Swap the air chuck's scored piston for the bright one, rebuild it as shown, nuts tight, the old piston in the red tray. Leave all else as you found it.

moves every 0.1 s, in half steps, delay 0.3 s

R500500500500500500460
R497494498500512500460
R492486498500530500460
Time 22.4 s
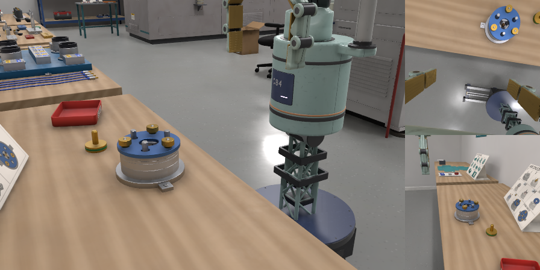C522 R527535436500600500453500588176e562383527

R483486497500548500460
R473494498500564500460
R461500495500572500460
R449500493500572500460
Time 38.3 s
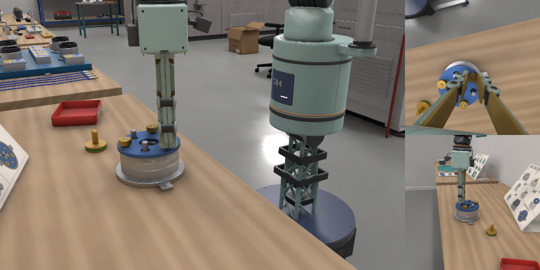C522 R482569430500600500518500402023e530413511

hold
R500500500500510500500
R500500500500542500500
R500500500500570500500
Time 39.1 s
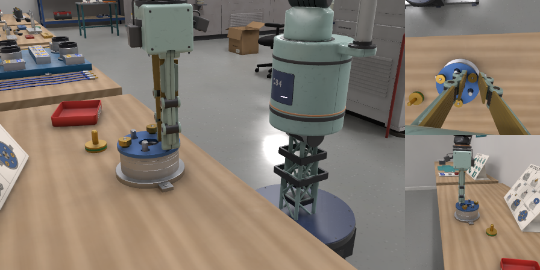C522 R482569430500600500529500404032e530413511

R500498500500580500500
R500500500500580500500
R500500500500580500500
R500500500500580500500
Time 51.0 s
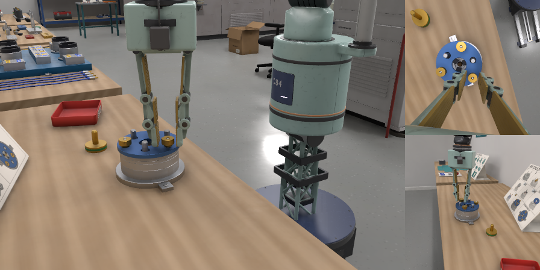C522 R482569430500600500600500498033e531413511

hold
hold
hold
hold
hold
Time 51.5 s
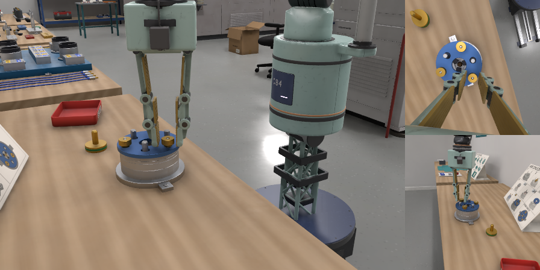C522 R482569430500600500600500499033e531413511

hold
R500500500500500500491
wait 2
R500500500500466500500
R500500500500432500500
R500500500500420500500
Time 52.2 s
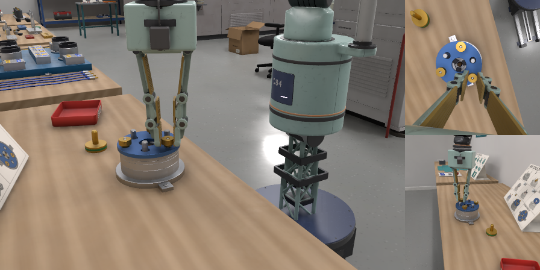C522 R482569430500600500600500499023e531413511

R500500500500420500500
R500500500500420500500
R500500500500422500500
R500500500500420500500
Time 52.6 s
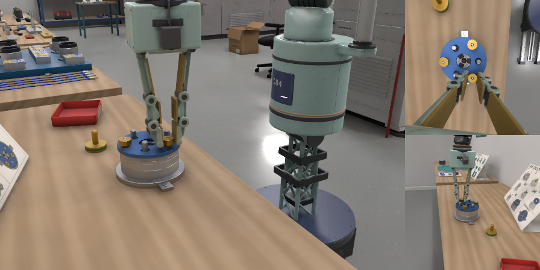C522 R482569430500600500592500539023e531413511

R500500500500420500500
R500500500500420500500
R500500500500420500500
R500500500500420500500
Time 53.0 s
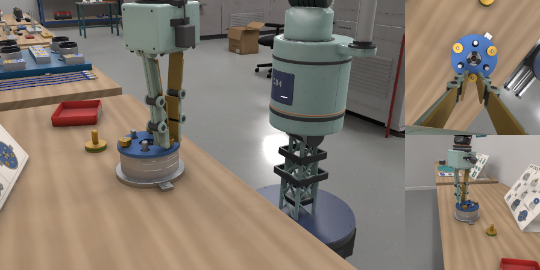C522 R482569430500600500552500585023e531413511

R500500500500420500500
R500500500500420500500
R500500500500420500500
R500500500500420500500
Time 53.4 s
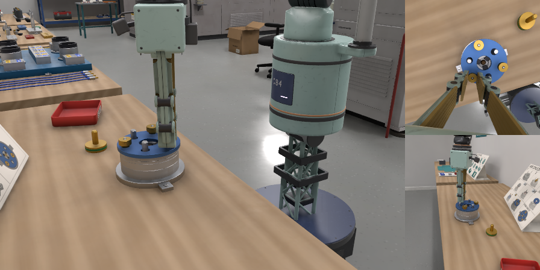C522 R482569430500600500501500600023e531413511

R500500500500420500500
R500500500500420500500
R500500500500420500500
R500500500500420500500
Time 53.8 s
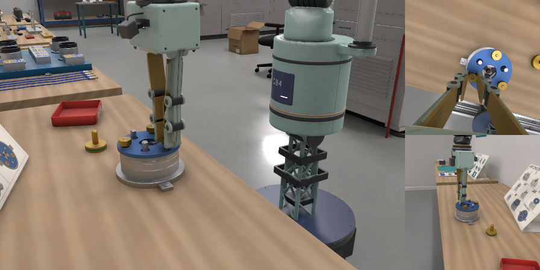C522 R482568430500600500443500582023e531413511

R500500500500420500500
R500500500500420500500
R500500500500420500500
R500500500500420500500
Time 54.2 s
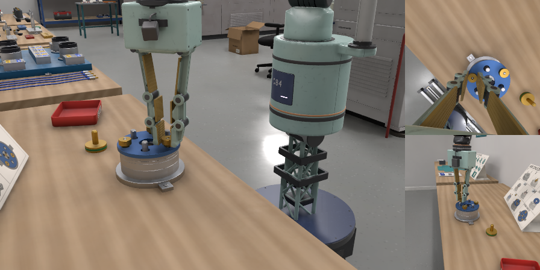C522 R482568430500600500403500526023e531413511

R500500500501420498500
R500500500501420498500
R500500500500422500500
R500500500500420500500
